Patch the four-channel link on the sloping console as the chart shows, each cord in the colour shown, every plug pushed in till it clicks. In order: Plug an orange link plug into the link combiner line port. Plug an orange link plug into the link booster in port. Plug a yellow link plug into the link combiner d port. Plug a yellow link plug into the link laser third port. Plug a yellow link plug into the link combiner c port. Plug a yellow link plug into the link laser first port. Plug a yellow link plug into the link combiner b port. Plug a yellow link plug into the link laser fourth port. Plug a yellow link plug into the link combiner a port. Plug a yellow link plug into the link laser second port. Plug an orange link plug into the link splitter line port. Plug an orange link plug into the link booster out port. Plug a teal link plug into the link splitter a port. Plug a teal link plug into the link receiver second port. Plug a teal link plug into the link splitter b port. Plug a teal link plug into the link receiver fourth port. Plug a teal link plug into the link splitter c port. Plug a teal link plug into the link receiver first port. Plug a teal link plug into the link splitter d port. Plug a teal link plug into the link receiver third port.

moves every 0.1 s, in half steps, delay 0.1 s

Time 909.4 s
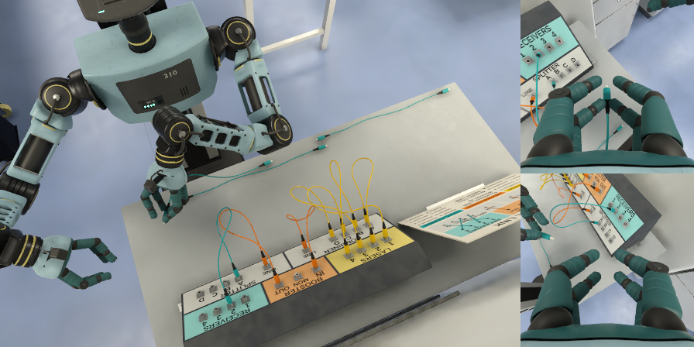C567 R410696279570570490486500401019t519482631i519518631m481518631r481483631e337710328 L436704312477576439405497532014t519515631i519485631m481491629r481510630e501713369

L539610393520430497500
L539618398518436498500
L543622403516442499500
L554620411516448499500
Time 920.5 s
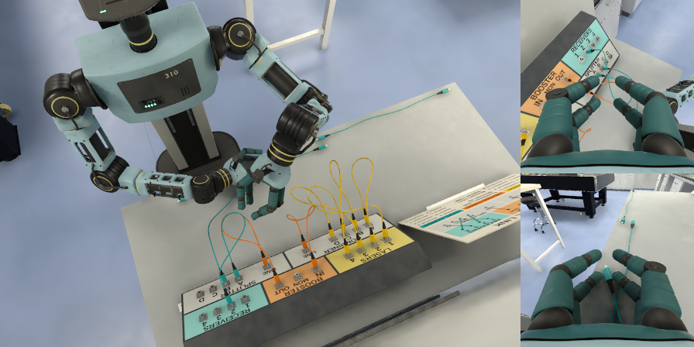C567 R492761372575533557561500421013t519485631i519515631m481515631r481485631e377752358 L490696312456570444421500562020t519518631i519482631m481482631r481517631e529715390

hold
hold
hold
hold
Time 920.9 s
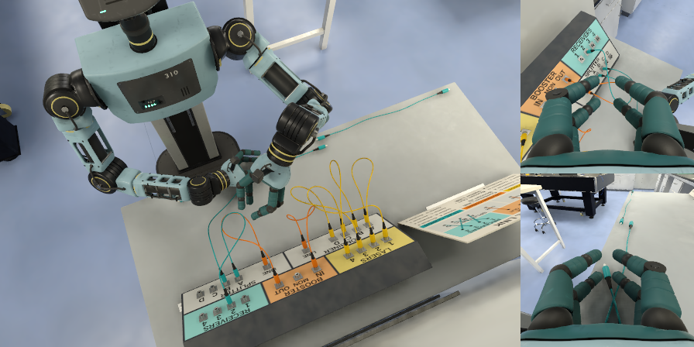C567 R491760371575533557561500421013t519485631i519515631m481515631r481485631e376751357 L490696312456570444421500562020t519518631i519482631m481482631r481517631e529715390

hold
R510498509
R518500515500502500500
R518508515
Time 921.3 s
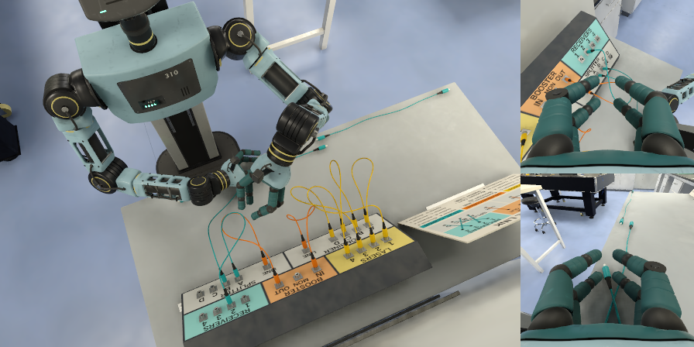C567 R491760371575533558561500421013t519485631i519515631m481515631r481485631e376751357 L490696312456570444421500562020t519518631i519482631m481482631r481517631e529715390

R508516510
R498514507
R491508510
R487504511
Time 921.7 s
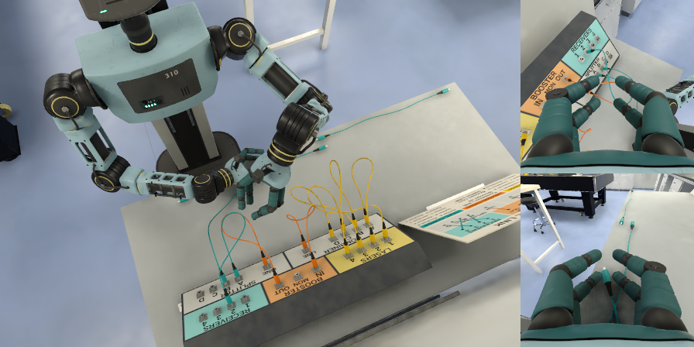C567 R493762373575533557560500420013t519485631i519515631m481515631r481485631e377752358 L490696312456570444421500562020t519518631i519482631m481482631r481517631e529715390

R485500512
R489498504
R492492494
R491486486
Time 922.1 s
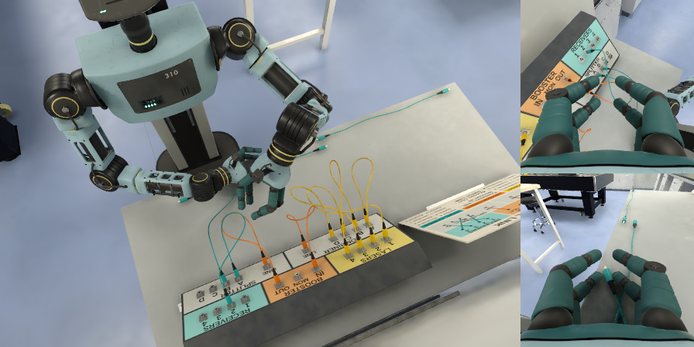C567 R492762374576533557560500420013t519485631i519515631m481515631r481485631e376752359 L490696312456570444421500562020t519518631i519482631m481482631r481517631e529715390

R488484483
R489486487
hold
hold
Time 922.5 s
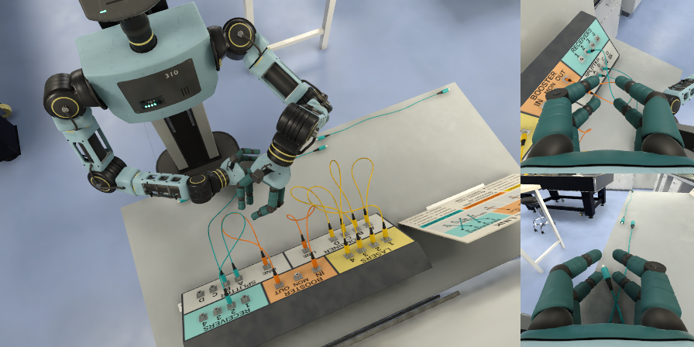C567 R490760372576533557560500420013t519485631i519515631m481515631r481485631e375752358 L490696312456570444421500562020t519518631i519482631m481482631r481517631e529715390

hold
hold
R500502500
R502506499500498500500
R502512499
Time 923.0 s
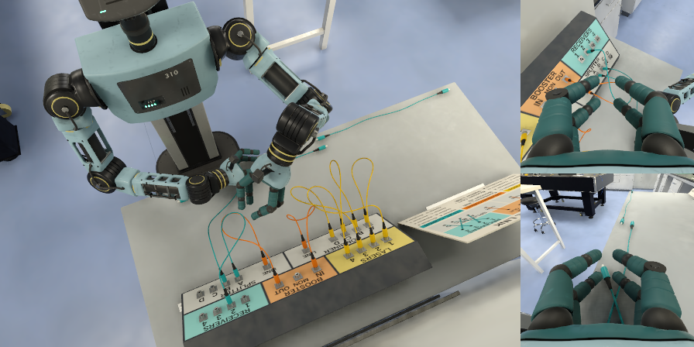C567 R490760371576533557560500420013t519485631i519515631m481515631r481485631e374752357 L490696312456570444421500562020t519518631i519482631m481482631r481517631e529715390

R503518501
R501520502
R498520501
hold
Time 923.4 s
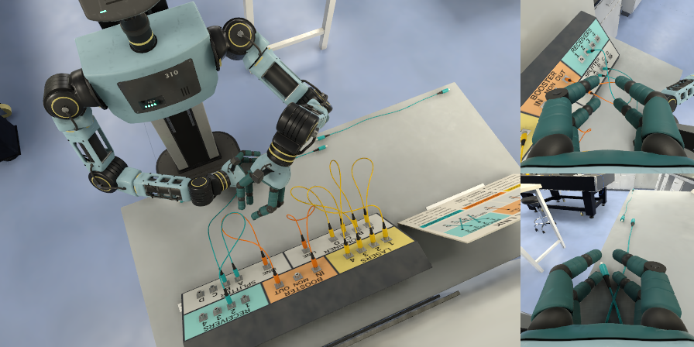C567 R491763371575533558561500421013t519485631i519515631m481515631r481485631e375752358 L490696312456570444421500562020t519518631i519482631m481482631r481517631e529715390

hold
hold
hold
Rm500484493r500516493
hold
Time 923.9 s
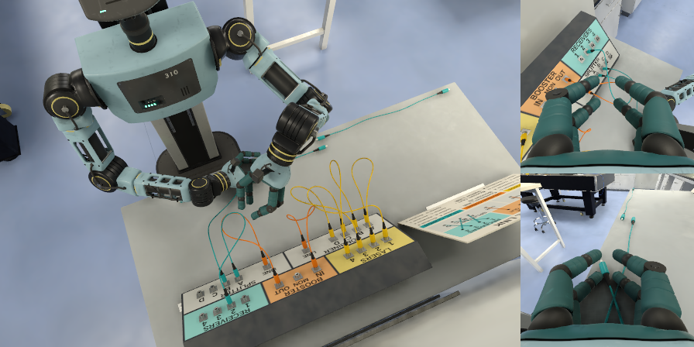C567 R491764371575532558561500421013t519485631i519515631m481515631r481485631e375752358 L490696312456570444421500562020t519518631i519482631m481482631r481517631e529715390

Rm500486494
Rr500509496
Rm499490496
Rm499490496
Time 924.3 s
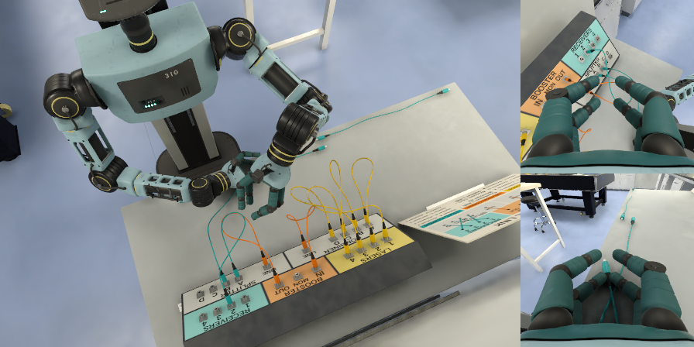C567 R491764371575532558561500421013t519485631i519515631m481511629r481491629e375752358 L490696312456570444421500562020t519518631i519482631m481482631r481517631e529715390

Rm499490496
Rm499490496r500508497
Rm499490496
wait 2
R499482503
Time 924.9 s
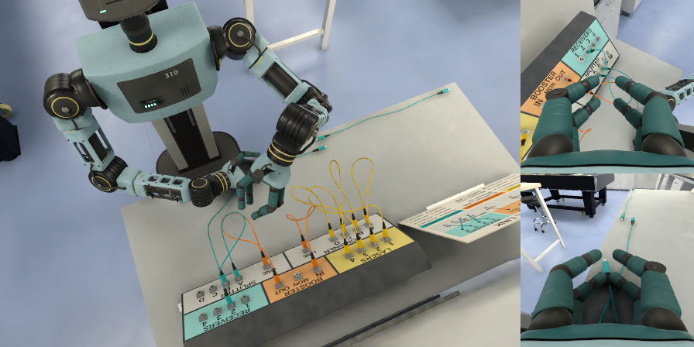C567 R491764371575532558561500421013t519485631i519515631m481511629r481491629e375752358 L490696312456570444421500562020t519518631i519482631m481482631r481517631e529715390

R496458501
R492420494499504503500
R485388486497510503500
R476366472496522508500
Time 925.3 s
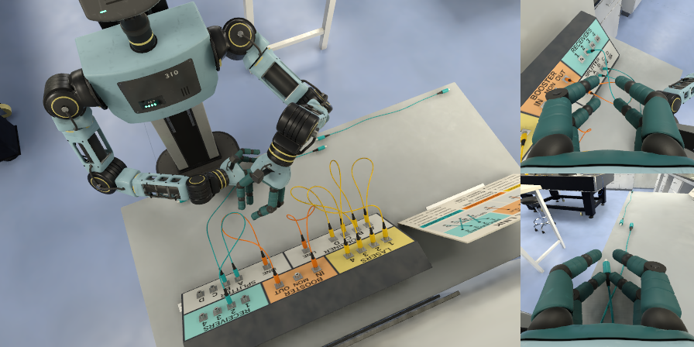C567 R490758371575533557560500420013t519485631i519515631m481510629r481491629e375751357 L490696312456570444421500562020t519518631i519482631m481482631r481517631e529715390

R465356461495532510500
R455352450496538512500
R449354446494542513500
R447358438494548515500
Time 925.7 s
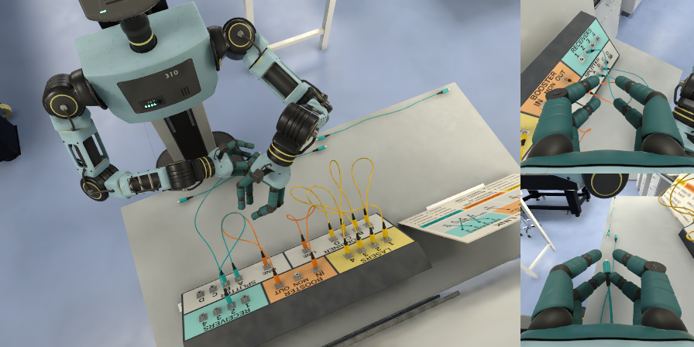C567 R486736365581539544548501412013t519485631i519515631m481510629r481491629e373748350 L490696312456570444421500562020t519518631i519482631m481482631r481517631e529715390

R445364428495552517500
R441376415498556518500
R438390401500562519500e527444442
R436408389503566520500
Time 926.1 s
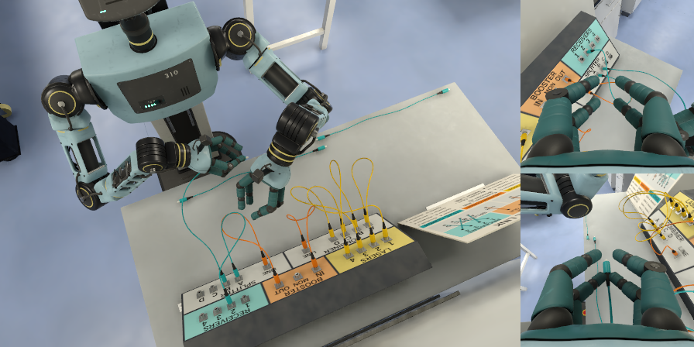C567 R476712351586549517518502402013t519485631i519515631m481510629r481491629e375741340 L490696312456570444421500562020t519518631i519482631m481482631r481517631e529715390

R435424379505570520500
R435442368505572521500
R435456362507572521500
R436468357508572523500e487432451
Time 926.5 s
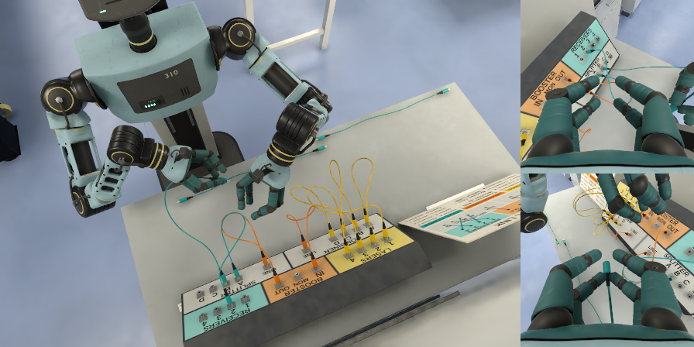C567 R467702333582557490485504401014t519485631i519515631m481510629r481491629e377732332 L490696312456570444421500562020t519518631i519482631m481482631r481517631e529715390

R435476355510574522500e472420448
R438484352510574522500e456410447
R442492351510574522500e458406453
R450506348512572523500e470414464
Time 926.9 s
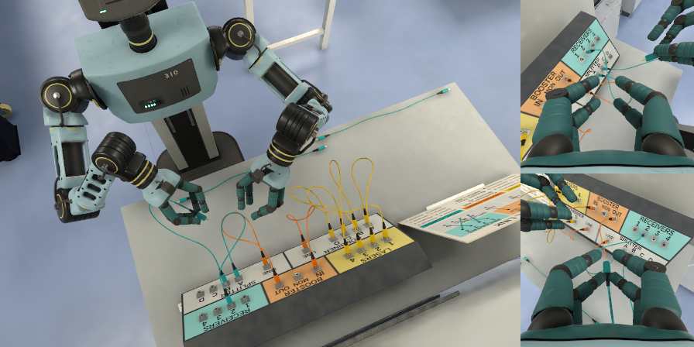C567 R457698309564567464447505415014t519485631i519515631m481510629r481491629e374720324 L490696312456570444421500561020t519518631i519482631m481482631r481517631e529715390

R458520347514568523500e493430475
R475546354519562523500
R494572367520552521500
R513594383521542518500
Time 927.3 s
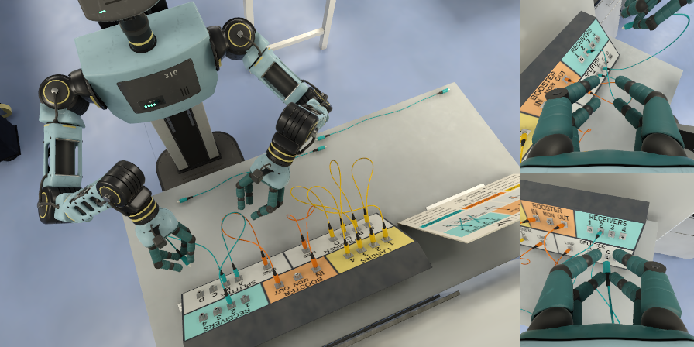C567 R450702281535579450417502445014t519485631i519515631m481510629r481491629e372708319 L490696312456570444421500561020t519518631i519482631m481482631r481517631e529715390

R523604401520532516500
R525592426517522513500
R520572449513516508500
R511546471
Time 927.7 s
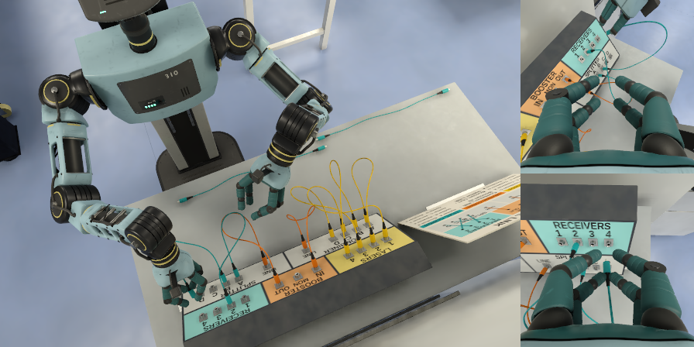C567 R453716267521587454408500460014t519485631i519515631m481510629r481491629e380706319 L490696312456570444421500561020t519518631i519482631m481482631r481517631e529715390

hold
R501510496501500502500
R498504501
hold
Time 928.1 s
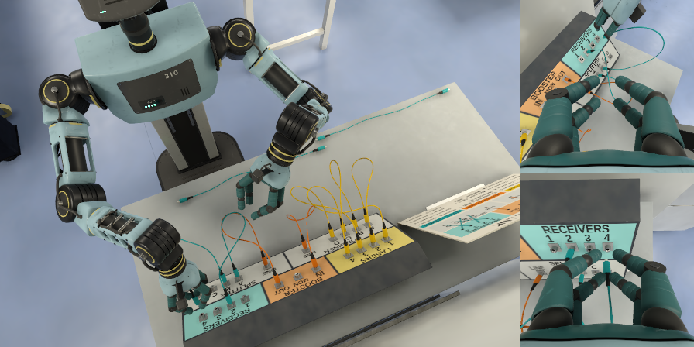C567 R454721263517588456407500463014t519485631i519515631m481510629r481491629e384706320 L490696312456570444421500562020t519518631i519482631m481482631r481517631e529715390

hold
hold
R501504496496502501500
R503510490495502504500
R504514486494504506500
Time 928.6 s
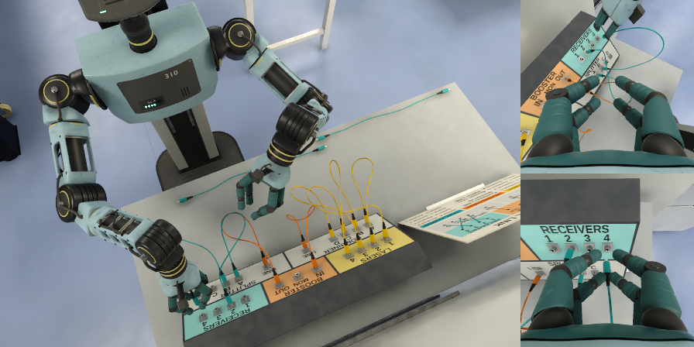C567 R454722263516588456407499464014t519485631i519515631m481510629r481491629e384706320 L490696312456570444421500562020t519518631i519482631m481482631r481517631e529715390

R506514485493504509500
R506514485
R504514488
R504514486
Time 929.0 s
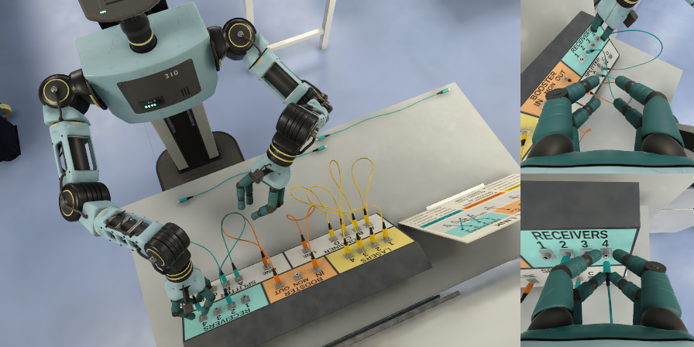C567 R456725260512587453406494465014t519485631i519515631m481510629r481491629e386705320 L490696312456570444421500561020t519518631i519482631m481482631r481517631e529715390

R504514486
R504514486
R506516485
R505518483
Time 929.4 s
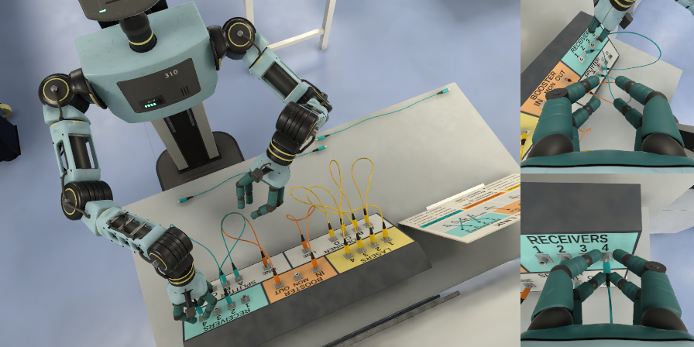C567 R456726258511587452406493465014t519485631i519515631m481510629r481491629e388705321 L490696312456570444421500562020t519518631i519482631m481482631r481517631e529715390

R504520482
R502520482
R503518484
hold
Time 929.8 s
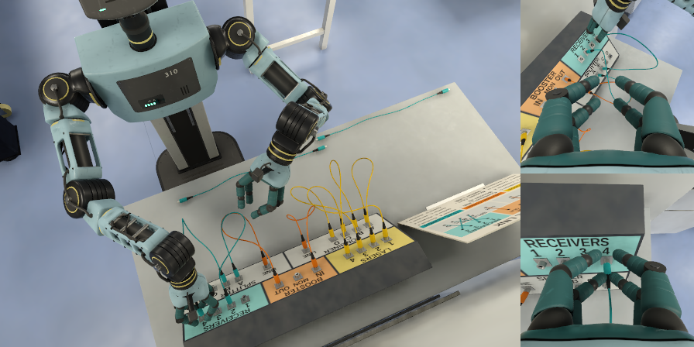C567 R457727257511587453406493465014t519485631i519515631m481510629r481492628e389704321 L490696312456570444421500562020t519518631i519482631m481482631r481517631e529715390

hold
R498506494
R494500502
R495498504
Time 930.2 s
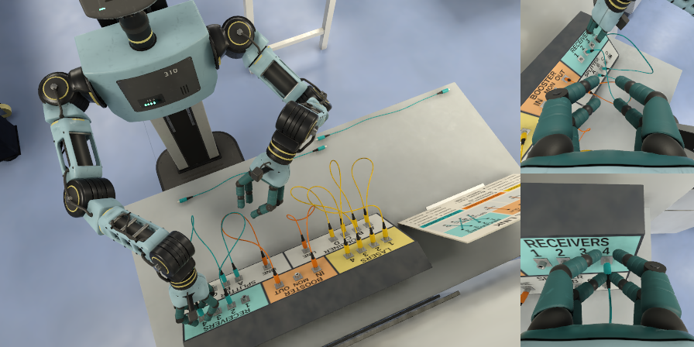C567 R457727257511587453406493465014t519485631i519515631m481510629r481492628e390704321 L490696312456570444421500562020t519518631i519482631m481482631r481517631e529715390

hold
hold
hold
hold
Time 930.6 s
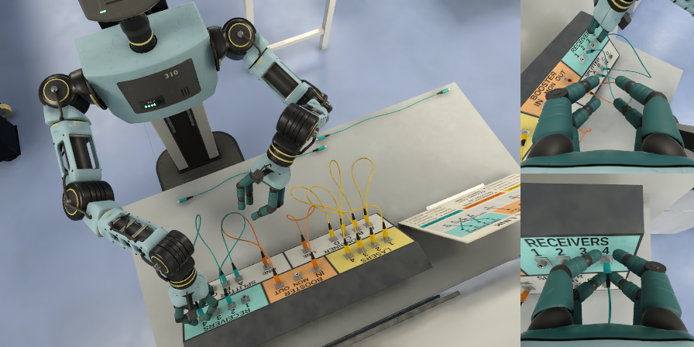C567 R457727257511587453406493465014t519485631i519515631m481510629r481491629e389705321 L490696312456570444421500561020t519518631i519482631m481482631r481517631e529715390

hold
hold
hold
hold
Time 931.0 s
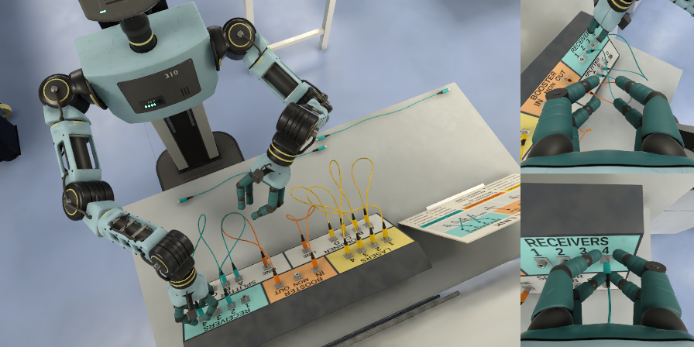C567 R457727257512587452406493465014t519485631i519515631m481510629r481491629e388705321 L490696312456570444421500561020t519518631i519482631m481482631r481517631e529715390

hold
hold
hold
hold
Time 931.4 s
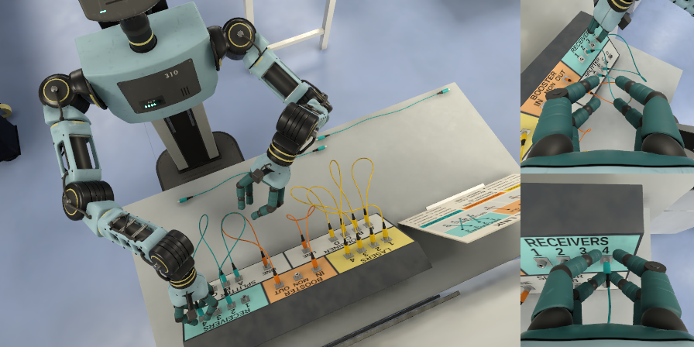C567 R457727257512587452406493465014t519485631i519515631m481510629r481491629e388705321 L490696312456570444421500562020t519518631i519482631m481482631r481517631e529715390

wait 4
Rm500493497r500506498 L491508516499506503500t500499500i500501500
R497496503m500498499r500502499 L480522532496512506500t500494498i500509497m500508497r500492497
R492480513t500499500i500501500m500501500r500499500e490490495 L461542560490522514500t500497500i500503500m500503500r500498500
R486458528t500498500i500503500m500503500r500498500 L448558583486530520500t500493498i500510497m500510497r500490497
R476426553497494497500t500498500m500502500 L436572603483538525500t500501501i500498501m500498501r500503501
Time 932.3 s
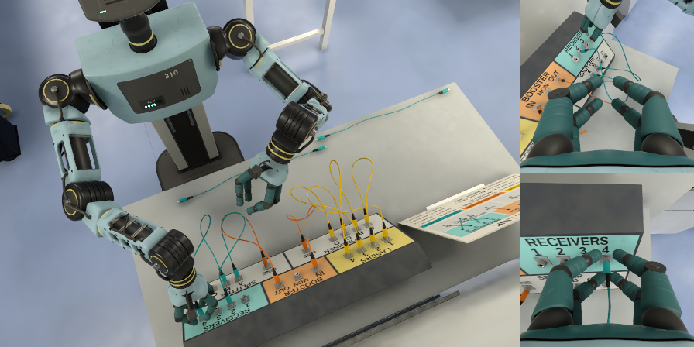C567 R456727257511587452406494466014t519485631i519515631m481511629r481490629e388705321 L487699316451568445425499566011t519514630i519487630m481486630r481514629e529719394

R468400572494486496500m500503500r500497500 L429582613482542527500m500498501r500502501
R461388588489476493500t500499500m500504501r500495501 L429594612482546527500m500496502r500504502
R456386592487468492500m500504501r500495501 L432606604480546528500
R446396589486454490500r500496501e425500492 L439622587481546530500
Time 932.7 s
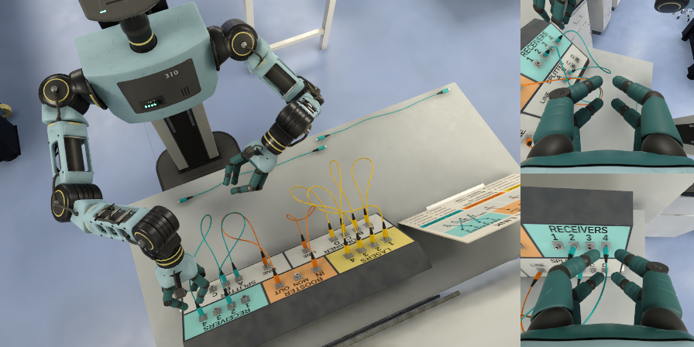C567 R452713267517585450409495460018t519483631i519518631m481514629r481487629e381704319 L477711333431554451441497580013t519515631i519486631m481486631r481514630e526735412

R439410580487442487500m500503501r500497501e403492494 L450636568482544527500
R431434564491432486500r500498501e386500501 L461644547484538522500
R429458546493426486500e386512512 L473644533489528517500
R428480531497422486500 L483622519
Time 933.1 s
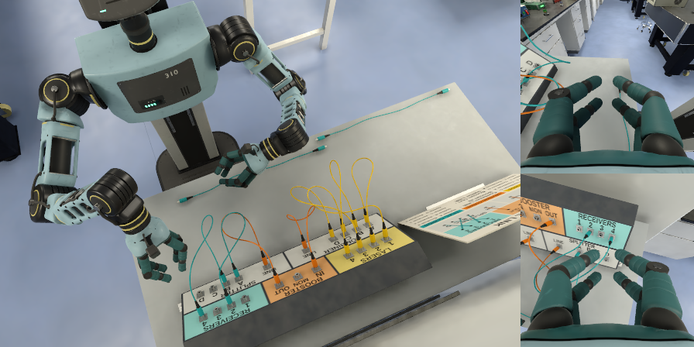C567 R444698280537579451423496436019t519483631i519518631m481517630r481483630e367704318 L468732345414537465462499593014t519515631i519485631m481485631r481515631e515747432

R431492520497420486500 L491592511
R433498515497422486500 L496556506
R438500511497428486500
R448502508498440488500
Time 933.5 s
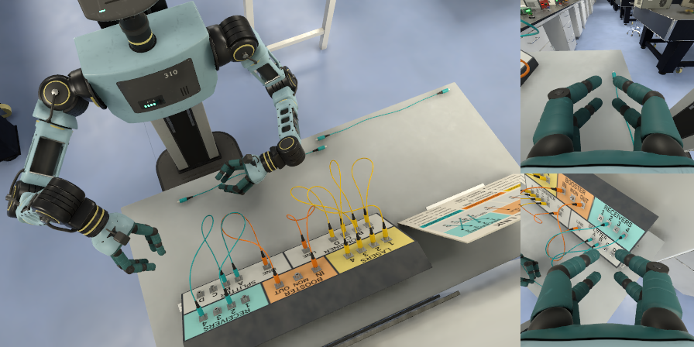C567 R433696285560575471457499410019t519483631i519518631m481518631r481483631e351708322 L466749347410532470469500595014t519515631i519485631m481485631r481515631e510749438

R462500507499454490500
R476500504500472494500
hold
hold
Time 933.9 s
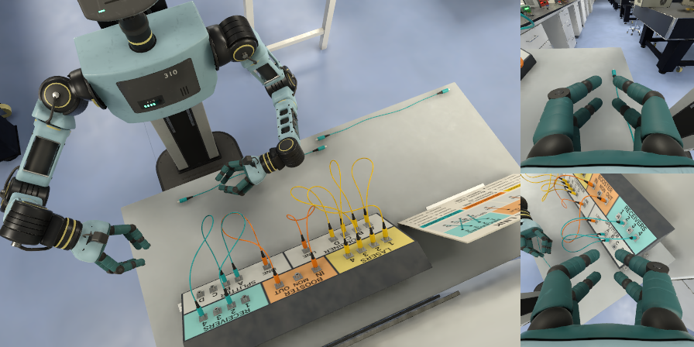C567 R427696286569571488483500402019t519483631i519518631m481518631r481482631e345711324 L465750347410533470469500595014t519515631i519485631m481485631r481515631e509749438

hold
L501498502
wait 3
R501498504 L503498501
hold
hold
